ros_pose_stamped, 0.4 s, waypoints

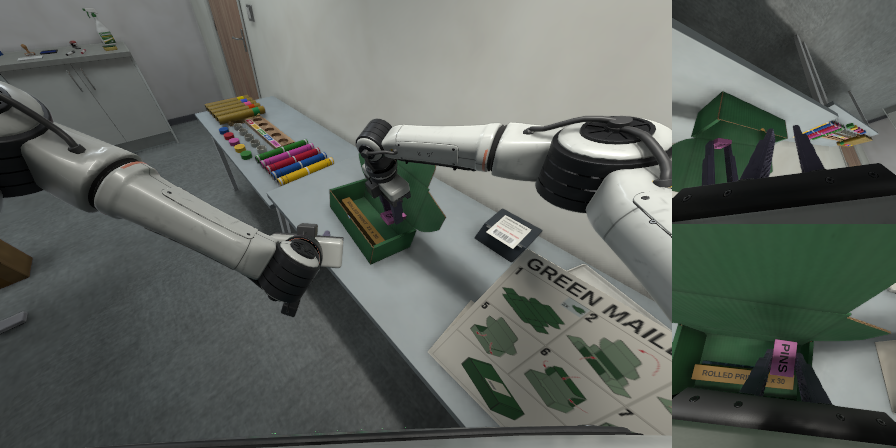R 601 -182 117, 14 -34 -93, -92 -40 1, 40. L 497 31 152, 76 -8 -64, 12 99 1, 34. Base. Camera 150 -2 570, 68 -2 -74, -3 -100 0
right_pose: {position: {x: 0.6011, y: -0.1815, z: 0.1173}, orientation: {x: 0.821, y: -0.539, z: 0.155, w: 0.106}}
right_gripper: {position: 0.0405}
left_pose: {position: {x: 0.4975, y: 0.0307, z: 0.1518}, orientation: {x: 0.056, y: 0.905, z: -0.019, w: 0.421}}
left_gripper: {position: 0.0344}
base: {forward: 0.0000, left: 0.0000, turn_left: 0.000}

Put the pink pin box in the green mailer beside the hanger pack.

right_pose: {position: {x: 0.6113, y: -0.1817, z: 0.1158}, orientation: {x: 0.823, y: -0.535, z: 0.162, w: 0.101}}
right_gripper: {position: 0.0368}
left_pose: {position: {x: 0.4973, y: 0.0306, z: 0.1518}, orientation: {x: 0.057, y: 0.905, z: -0.019, w: 0.421}}
